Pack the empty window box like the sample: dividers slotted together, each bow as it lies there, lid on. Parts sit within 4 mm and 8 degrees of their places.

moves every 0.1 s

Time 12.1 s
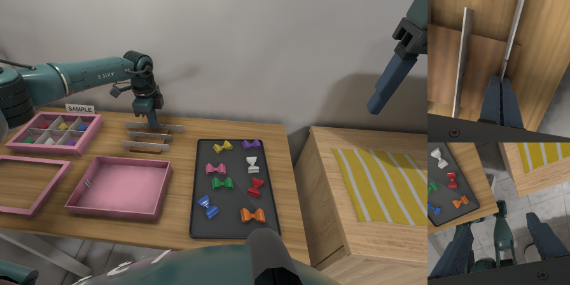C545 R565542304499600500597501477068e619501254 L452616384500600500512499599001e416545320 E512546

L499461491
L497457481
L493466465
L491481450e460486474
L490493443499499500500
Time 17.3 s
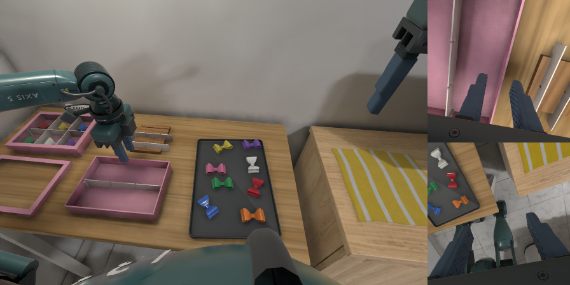C545 R565541304499600500597501477068e619501254 L444607347500600500511500599030e387539299 E512546

L503504547e525497526
L502502535e520501519
L501502521500501501500
L500501509
L500500502501500500500
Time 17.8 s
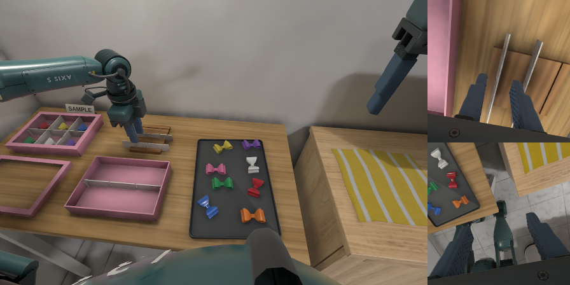C545 R565542304499600500597501477068e619501254 L445608363500600499512501599030e396539308 E512546

hold
hold
L499510500500500500488
L499520500
L499524500
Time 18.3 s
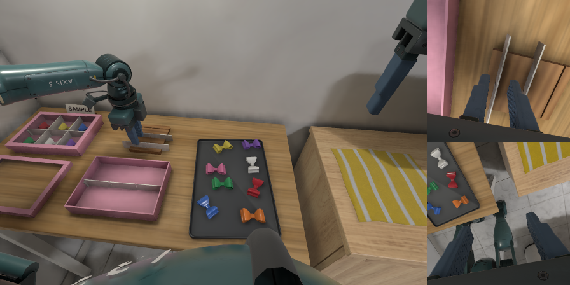C545 R565542304499600500597501477068e619501254 L445612363500600500512500599019e396540308 E512546

L500520500
L501511500
L500504500
hold
L500500500500500500482
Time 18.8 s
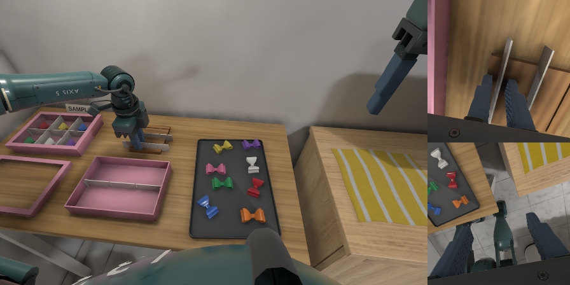C545 R565542304499600500597501477068e619501254 L445617363500600500512500599018e397543309 E512546

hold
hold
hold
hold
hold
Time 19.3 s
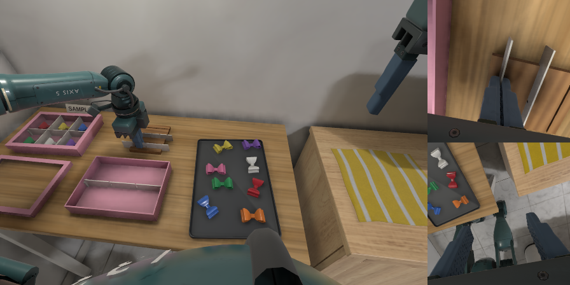C545 R565542304499600500597501477068e619501254 L445617363500600500512500599001e397543309 E512546

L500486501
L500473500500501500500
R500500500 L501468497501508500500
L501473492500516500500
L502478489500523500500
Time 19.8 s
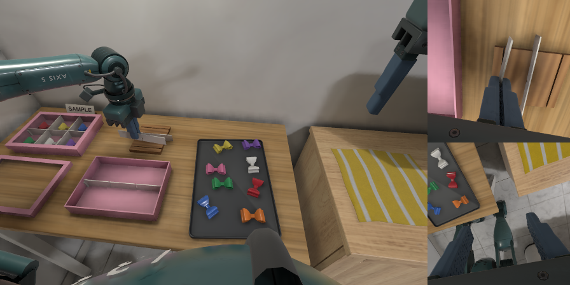C545 R565542304499600500597501477068e619501254 L445605361500600500527500596002e395539307 E512546

L503484486500526500500
L503490484500526500500
L503493482499526500500
L503495481499526500500e494494493
L504497481500527500500
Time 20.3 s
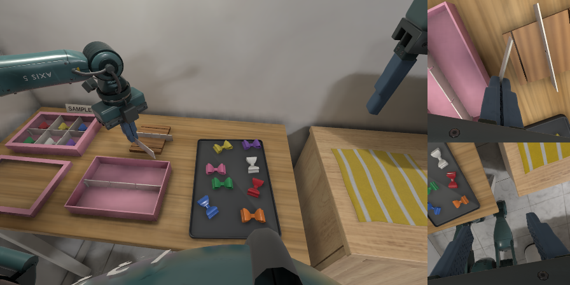C545 R565542304499600500597501477068e619501254 L447600352500600500569500573001e391537303 E512546

L504498480500527500500
L504500480499527500500
L503500480499526500500
L503500480500526500500
L504501480500527500500
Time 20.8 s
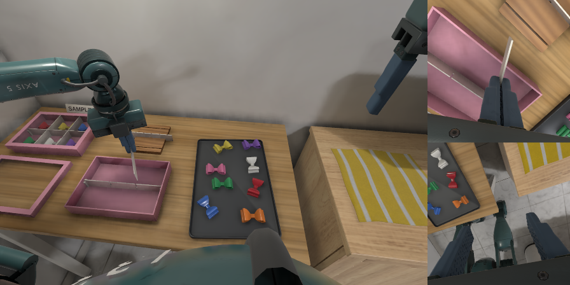C545 R565542304499600500597501477068e619501254 L449600341500600501595500532001e388536299 E512546

L504501480499527500500
L504502481499526500500
L504503482500524499500
L503506483500517499500
L502508485500509500500
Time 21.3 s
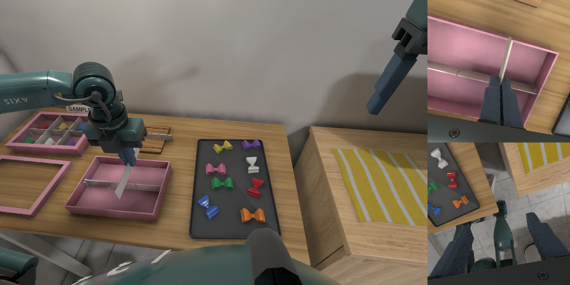C545 R565542304499600500597501477068e619501254 L451602332501600501600500492001e385537296 E512546

L502507490
hold
hold
hold
L502505499497501500500
L504510498495501501500
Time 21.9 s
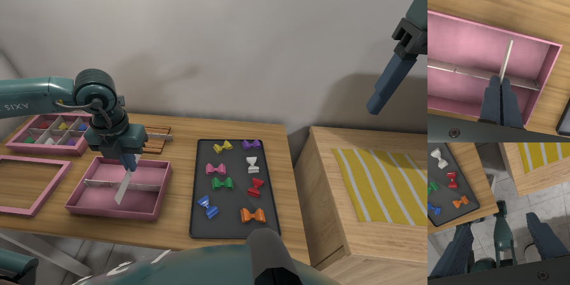C545 R565542304499600500597501477068e619501254 L451604330500600499600500491001e385538297 E512546

L503512498496501501500
L501511499498500500500
L500509500
L500506501
L500504502
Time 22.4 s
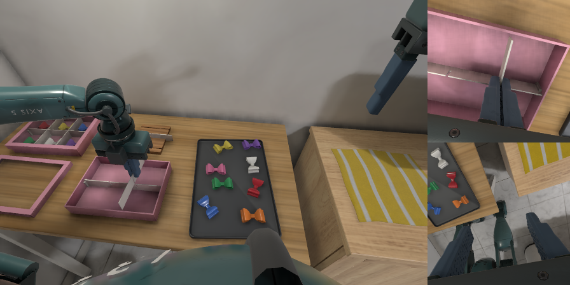C545 R565542304499600500597501477068e619501254 L452609330500600495600500490001e387540298 E512546

L500503502
L500503502501500500500
L501504500502500500500e499497500
L501505499503500500500
L500505499504500499500
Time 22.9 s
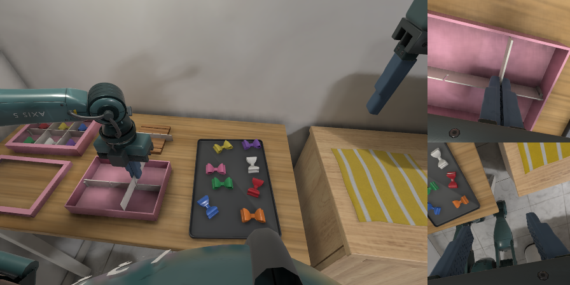C545 R565542304499600500597501477068e619501254 L452611330500600498600500490001e387539299 E512546

L499506499503500499500
L499506499
L500506500
L500507500
L500508500
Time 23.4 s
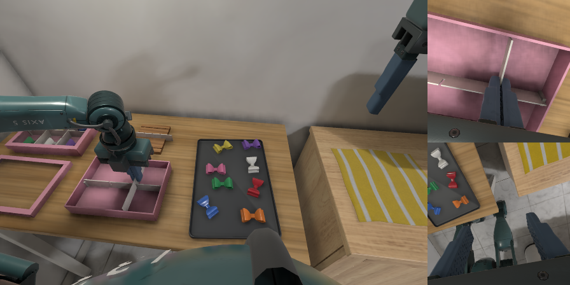C545 R565542304499600500597501477068e619501254 L452614330500600500600500490001e386540298 E512546

L500508500
L500507500
L500506500
L500504500
hold
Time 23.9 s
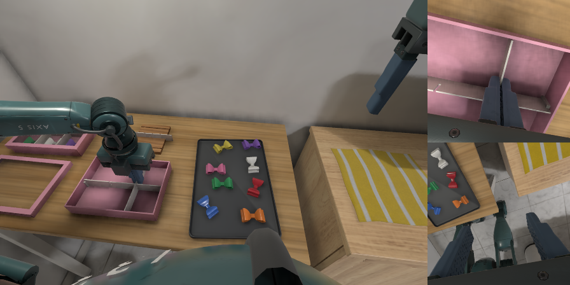C545 R565541305499600500597501477068e619501255 L452617330500600501600500490001e387542299 E512546

hold
L500502500500500500513
hold
hold
L500499500
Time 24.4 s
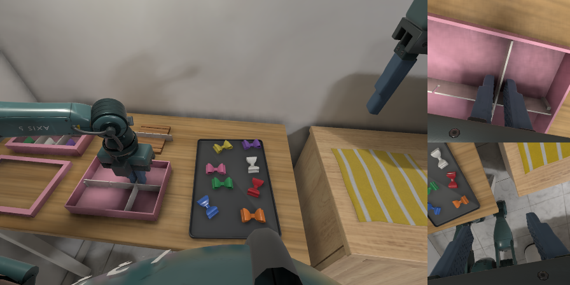C545 R565542304499600500597501477068e619501254 L452618330500600501600500490014e387542298 E512546

L500497500
L500486500
L500475502500499500516
L499473508500492500500
L498477515500484500500
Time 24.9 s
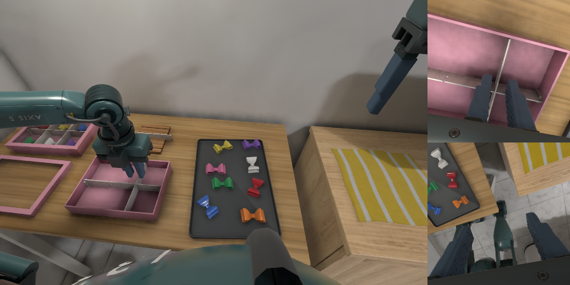C545 R565541304499600500597501477068e619501255 L452610331500600501600500495023e386539298 E512546

L497487522500478500500
L497495525500475501500
L497500526500474500500
L496502526500474500500e508498510
L496502526500474500500
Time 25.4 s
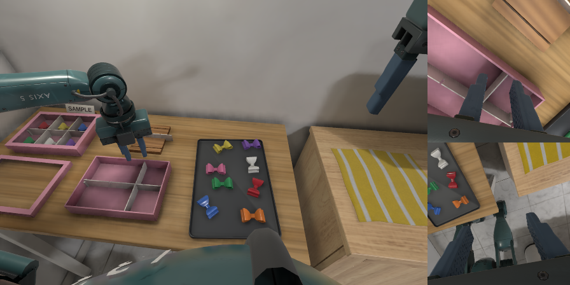C545 R565541304499600500597501477068e619501254 L450606344500600500592500538030e389538301 E512546

L496501525500475500500
L497502526500474500500
L496502526500474500500
L497502526501474500500
L497501525501474500500
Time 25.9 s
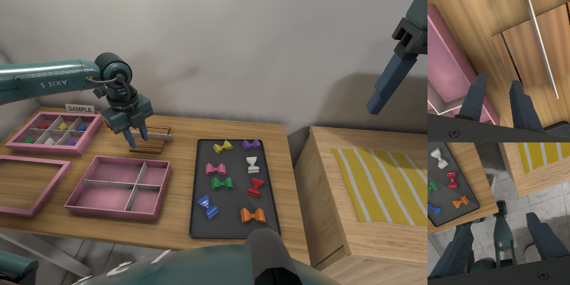C545 R565542304499600500597501477068e619501254 L449607356500600500568500573030e395539307 E512546

L496501526500474500500
L496502526500475500500
L496502526501475500500
L497502523501476500500e512498509
L498501519500481500500
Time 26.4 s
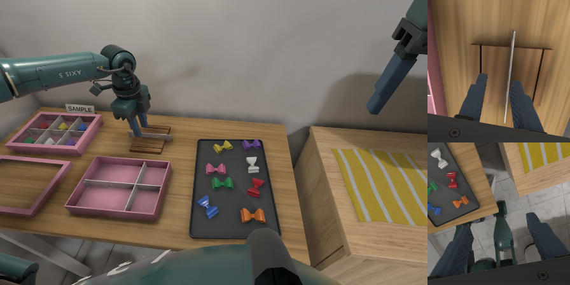C545 R565542304499600500597501477068e619501254 L447608370501600500524500597030e401540312 E512546

L498500513500487501500
L499501506500493501500
L500500502
hold
hold
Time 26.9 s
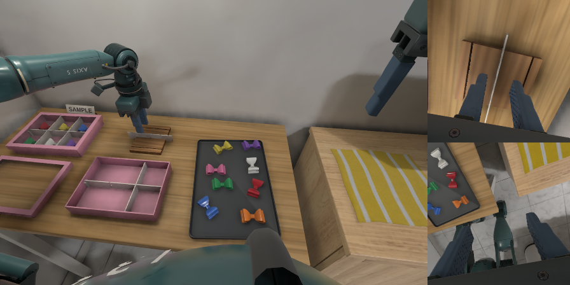C545 R565542304499600500597501477068e619502254 L447609374500600500511500599030e404540314 E512546

L500510499500501500488
L499519498
L499523498
L500519499
L501512500
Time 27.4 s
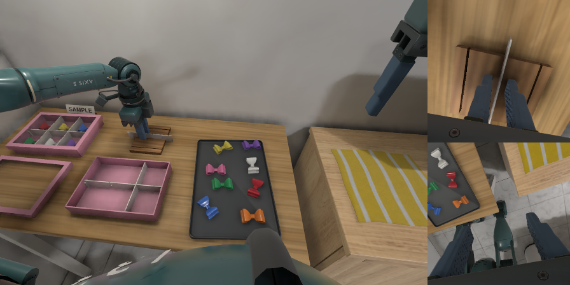C545 R565542304499600500597501477068e619502254 L446617373500600500512500599018e404544314 E512546

hold
hold
L500500500500500499482
hold
hold
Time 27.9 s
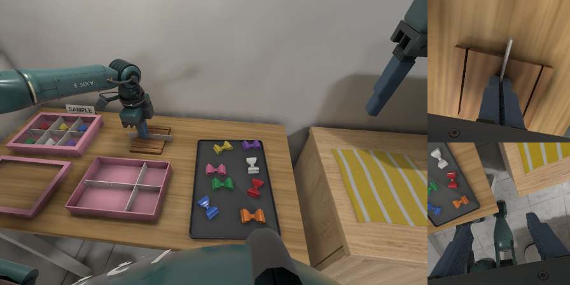C545 R565542304499600500597501477068e619502254 L447618374501600500512500599002e405544314 E512546

hold
hold
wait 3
L500485499
L499471498500499500500
L498464492500491500500
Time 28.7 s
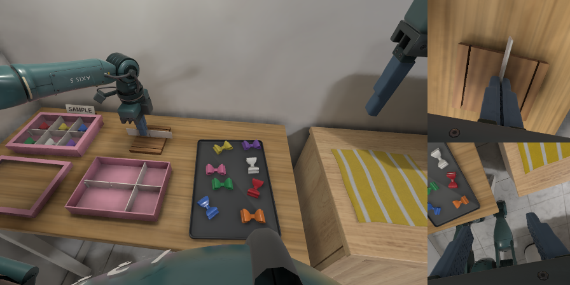C545 R565542304499600500597501477068e619501254 L446612373501600500511500599001e403542313 E512546

L497467486500483501500
L495476480500477501500
L494484475500474500500
L494491471500473500500
L494495470500473500500
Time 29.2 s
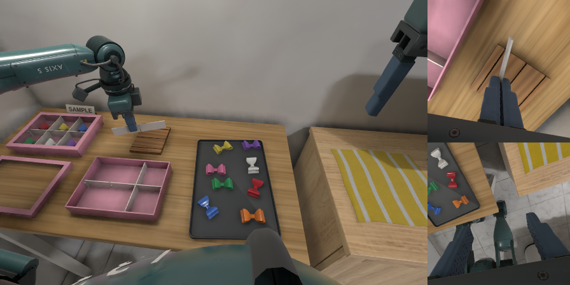C545 R565542304499600500597501477068e619502254 L444601364500600501476500597001e394538306 E512546

L493498470500472500500
L493500470500472500500
L493500470500472500500
L494500470500473500500
L494500469500473500500
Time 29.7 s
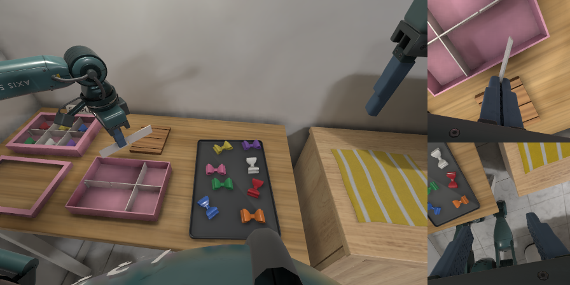C545 R565542304499600500597501477068e619502254 L440600346500600501429499570001e385538296 E512546

L493500469500472500500
L493500470500472500500
L493501470500472499500
L494502470500473499500
L494504472500475500500
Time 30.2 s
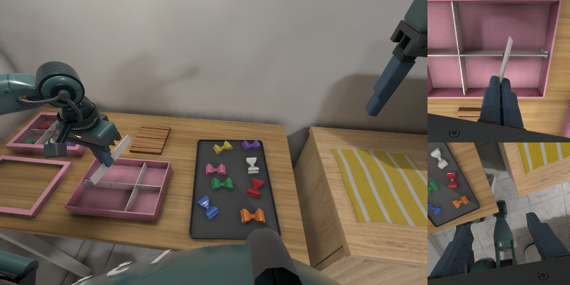C545 R565542304499600500597501477068e619502254 L436601330500600502404500528001e377539284 E512546

L495507476500482500500
L496509482499490500500
L498507489
hold
hold
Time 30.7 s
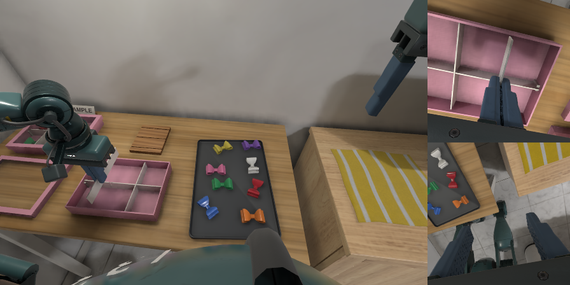C545 R565542304499600500597501477068e619502254 L435604322500600501400500510001e374539278 E512546

hold
L498505502503500500500
L496510503505500499500
L497512502504500499500
L499511501
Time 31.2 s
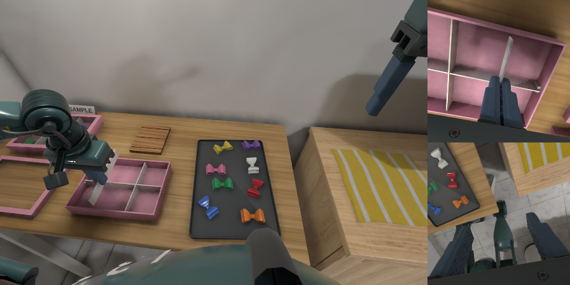C545 R565542304499600500597501477068e619502254 L434608323501600506400500510001e374539276 E512546

L500508501
L500507500
L500505498
L500503498
L500503499
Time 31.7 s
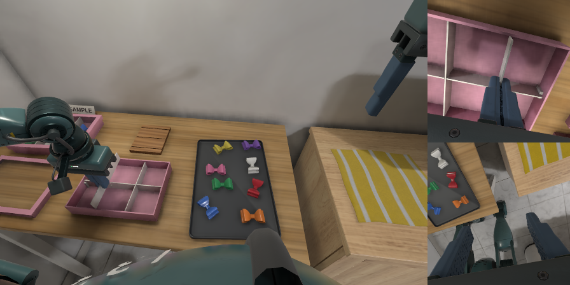C545 R565542304499600500597501477068e619502254 L434611323501600506400500510001e374540276 E512546

L500503500498500500500
L500504501496500500500
L500505501496500501500
L500507500
L500507500499500500500
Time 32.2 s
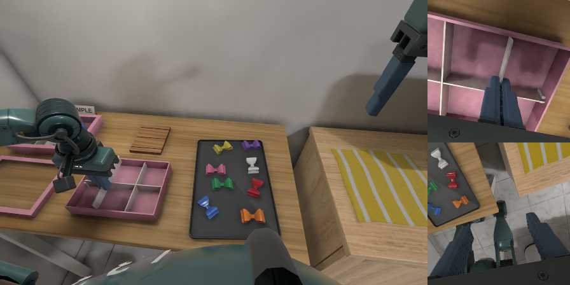C545 R565542304499600500597501477068e619502254 L434613323500600501400500510001e375541279 E512546

L500506500
L500506501
L500508500
L500509500
L500508500
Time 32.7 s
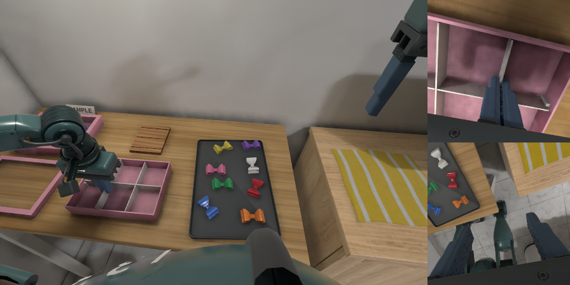C545 R565542304499600500597501477068e619502254 L434617323500600501400500510001e375541280 E512546

L500506500
hold
hold
L500501500500500500513
hold
hold
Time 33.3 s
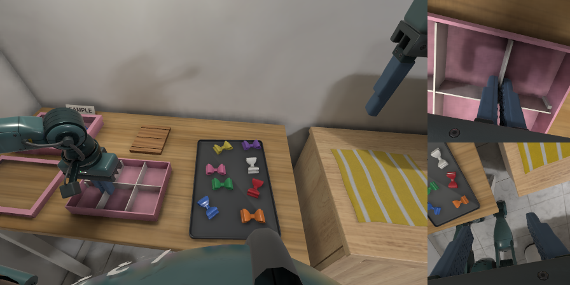C545 R565542304499600500597501477068e619502254 L434618323500600501401500510009e376542280 E512546

hold
L500493500
L500480500
L510472501500501500522
L529472501500503500500
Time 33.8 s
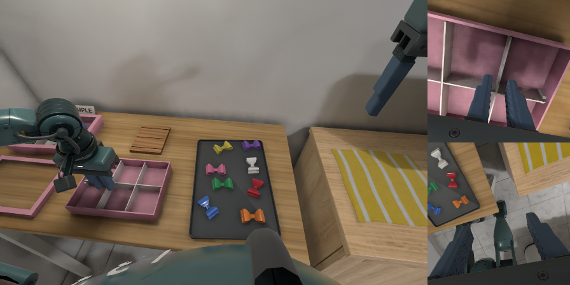C545 R565542305499600500597501477068e619502255 L435612323500600501401500510022e375541280 E512546

L548480502500505500500
L559492502500506500500
L563499502500507500500e540504555
L564502502500507500500e548503554
L564501502500507500500
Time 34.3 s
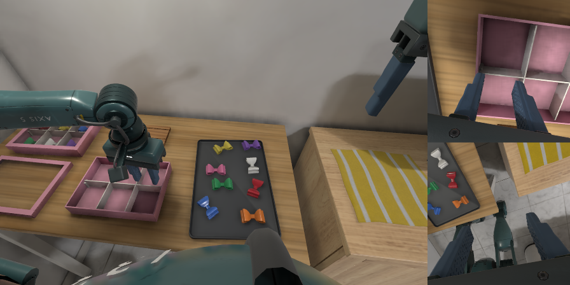C545 R565542304500600500597501477068e619501254 L465607324500600501402500521036e393542305 E512546

L566502502500507500500
L566502502500507500500
L565502502500506499500
L565501502500506499500e562502524
L565501502500507499500
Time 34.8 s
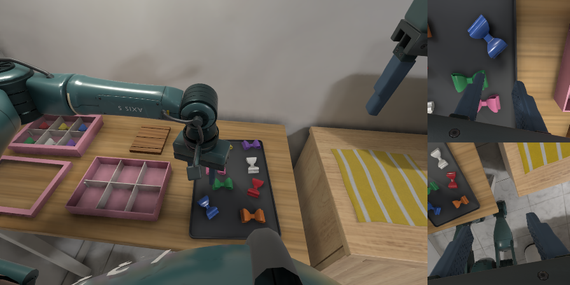C545 R565542304500600500597501477068e619501254 L499607325500600500405500532036e425545323 E512546

L565503502500507500500
L562506502500507500500
L553510502500506499500
L536515501
L518514501501502499500
